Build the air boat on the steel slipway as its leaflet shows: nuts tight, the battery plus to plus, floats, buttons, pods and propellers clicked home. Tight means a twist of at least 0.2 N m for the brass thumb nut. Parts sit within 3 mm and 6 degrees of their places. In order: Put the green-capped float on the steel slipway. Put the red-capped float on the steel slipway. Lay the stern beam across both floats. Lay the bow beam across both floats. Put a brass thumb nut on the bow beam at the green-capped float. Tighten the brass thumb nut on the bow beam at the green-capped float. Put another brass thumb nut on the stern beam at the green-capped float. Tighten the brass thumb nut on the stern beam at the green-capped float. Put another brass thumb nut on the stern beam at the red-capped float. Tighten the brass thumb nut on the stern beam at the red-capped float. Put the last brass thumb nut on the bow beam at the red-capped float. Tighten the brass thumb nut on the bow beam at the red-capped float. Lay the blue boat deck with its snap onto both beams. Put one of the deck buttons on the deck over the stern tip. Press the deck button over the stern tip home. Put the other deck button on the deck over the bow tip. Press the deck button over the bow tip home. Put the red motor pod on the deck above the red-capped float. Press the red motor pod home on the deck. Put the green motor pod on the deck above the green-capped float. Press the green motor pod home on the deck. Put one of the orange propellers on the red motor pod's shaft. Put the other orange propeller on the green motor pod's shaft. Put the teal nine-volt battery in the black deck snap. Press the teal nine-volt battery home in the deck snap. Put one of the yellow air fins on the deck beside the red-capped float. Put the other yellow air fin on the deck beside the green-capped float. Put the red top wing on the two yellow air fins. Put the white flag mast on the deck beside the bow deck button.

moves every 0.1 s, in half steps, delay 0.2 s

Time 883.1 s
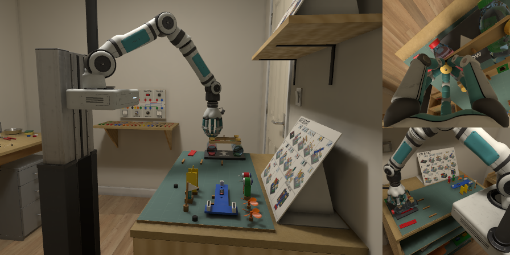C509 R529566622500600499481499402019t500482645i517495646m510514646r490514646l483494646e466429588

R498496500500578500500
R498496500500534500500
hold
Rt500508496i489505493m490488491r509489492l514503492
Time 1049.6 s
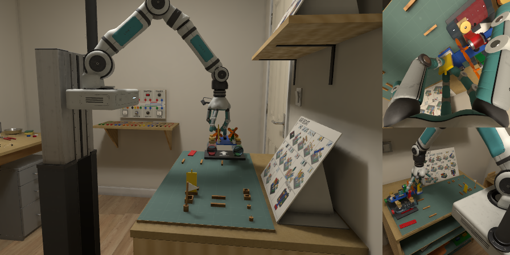C509 R534550578501600503600499491021t500481646i612464630m511515646r489515647l389464630e462415564

hold
R496488500
R496472500
R495462489500504500500
R491464475500510500500
R483472450500522500500
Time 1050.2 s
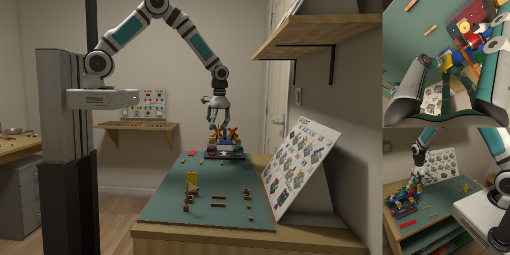C509 R534547578501600503600499491021t500481646i612464630m511515646r489515647l388464629e460413564

R472484421500536500500
R465492398500546500500
R460494383500550500500
R459494379498554502500
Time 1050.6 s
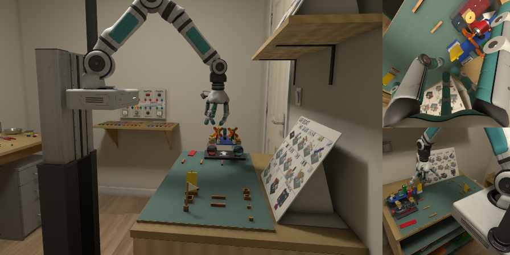C509 R530541568502600503597499475021t500481646i612464630m511515646r489515647l388464629e455408559

R459498379498554502500
R459500379498554502500
R459502379498554502500
R461502379498554502500
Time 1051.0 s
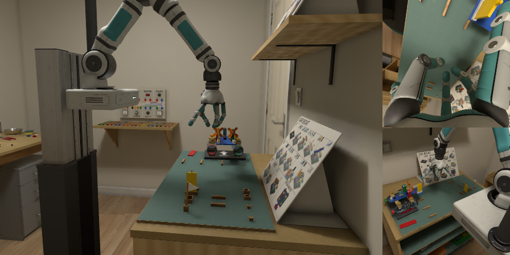C509 R522541542502600502580499439021t500481646i612464630m511515646r489515647l388464629e450404548

R459506379498554502500
R459510379498554500500
R461514379498554500500
R461522381500554502500
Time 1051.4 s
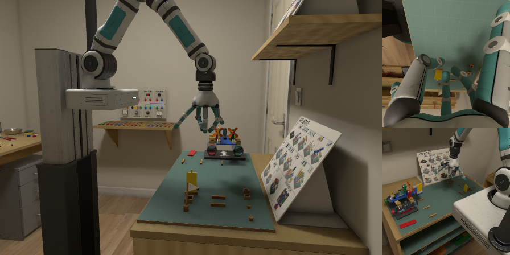C509 R513542516501600500548500412021t500481646i612464630m511515646r489515647l388464629e447404538

R462536385500552502500
R466550402498546502500
R474564427498536502500
R485564456498526500500
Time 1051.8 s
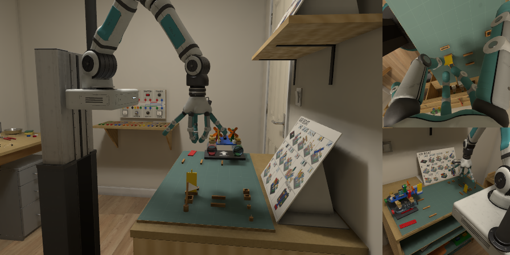C509 R504547490501600501509501400021t500481646i612464630m511515646r489515647l388464629e447408525

R492552483498516500500
R496530498498508500500
R498512502
hold
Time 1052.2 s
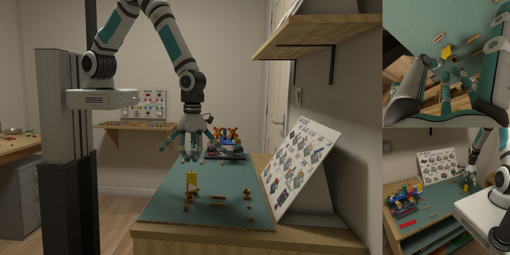C509 R500560479500600500488500401021t500481646i612464630m511515646r489515647l388464629e451416516

hold
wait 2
R500498502
R500498504
hold
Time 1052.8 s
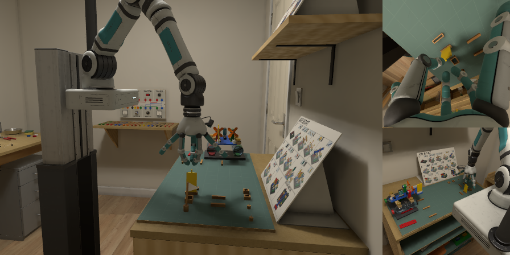C509 R500562479500600499487499401021t500481646i612464630m511515646r489515647l388464629e452417515

hold
hold
R498520500502500500500
R498542498504500500500
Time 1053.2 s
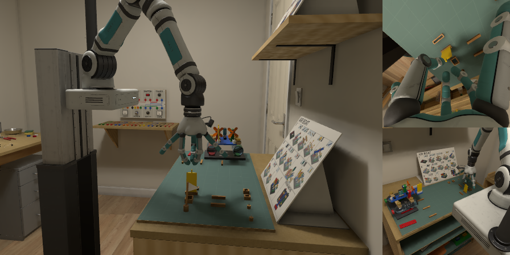C509 R500562480500600499487499401021t500481646i612464630m511515646r489515647l388464629e452417515

R498548498
R498540498
R496530502
R498520502
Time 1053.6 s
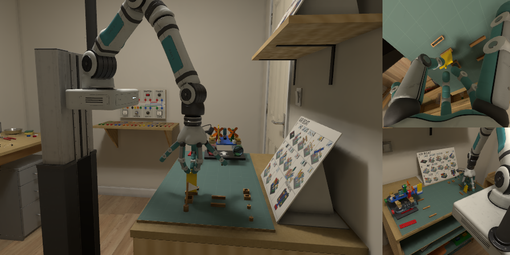C509 R501570479499600501487501401021t500481646i612464630m511515646r489515647l388464629e456422512

R498510500
hold
hold
R498498502
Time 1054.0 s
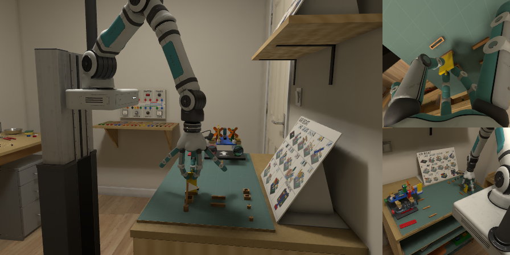C509 R500575479500600501487501401021t500481646i612464630m511515646r489515647l388464629e458425511

Rt500501500m499499500r502498499
Rt500504500m497497500r504496499
Rr503496500
Rt500504500m497496500r503496500
Rt500504500m497496500r503496500
Rt500504500m497496500r503496500
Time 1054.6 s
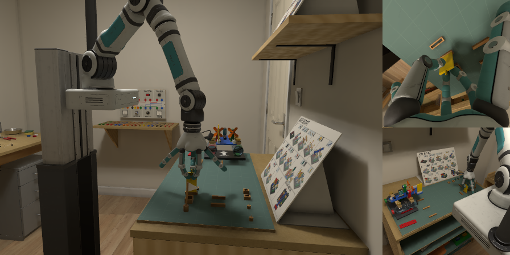C509 R500575479500600501487501401015t500484646i612464630m509513647r491512646l388464629e458425511

Rt500505500m497496500r503496500
Rt500505500m496495500r504495500
Rt500501500m495494501r505494501
Rt500502498m496495499r503497497
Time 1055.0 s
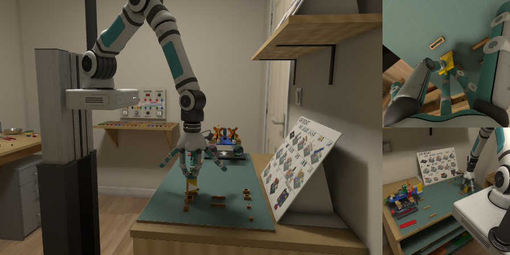C509 R500575479500600501487501401006t500489647i612464630m507509647r493509647l388464629e458425511

Rt500508495i499500501m494494494r505494494l503501503
Rt500513492i496501504m492491490r508491490l506502505
R500496500t500514492i493502506m492490490r509490491
R498484500i493503506m491489491r509489492l506502505
